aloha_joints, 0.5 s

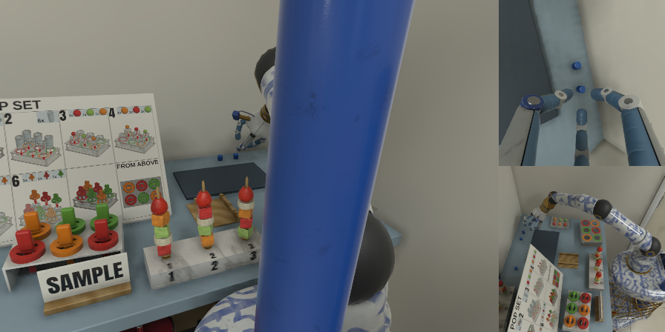R joints 10 56 -29 62 71 53 -24, 760 -193 74, 62 23 -75, 66 -66 35, 32, tips 0 -24 147, 21 12 146, -21 12 146. Torso joints 475. Base. Camera -178 248 438, 82 -41 -40, -43 -90 5
[0.178, 0.979, -0.513, 1.090, 1.248, 0.918, -0.420, 0.22, 0.000, -0.024, 0.147, 0.021, 0.012, 0.146, -0.021, 0.012, 0.146, 0.475, 0.000, 0.000, 0.000]

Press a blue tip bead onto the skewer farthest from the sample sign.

[0.199, 1.018, -0.487, 1.067, 1.278, 0.893, -0.438, 0.23, 0.000, -0.024, 0.147, 0.021, 0.012, 0.146, -0.021, 0.012, 0.146, 0.475, 0.000, 0.000, 0.000]
